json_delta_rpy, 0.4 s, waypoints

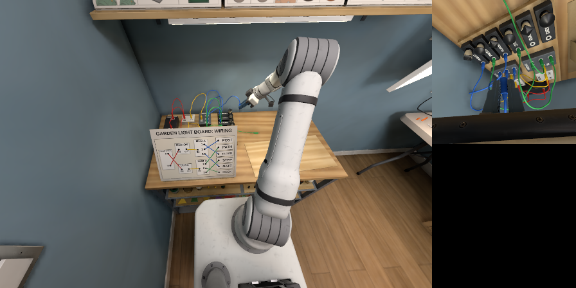R 668 -55 225, 27 54 -80, -90 43 -2, 10. Base. Camera -3 144 772, 59 -4 -80, -7 -100 0

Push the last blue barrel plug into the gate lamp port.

{"arm": {"position": {"x": -57.3, "y": 73.7, "z": -53.5}, "rotation": {"roll": 5.2, "pitch": -2.0, "yaw": -1.0}, "grip": 0.00}}
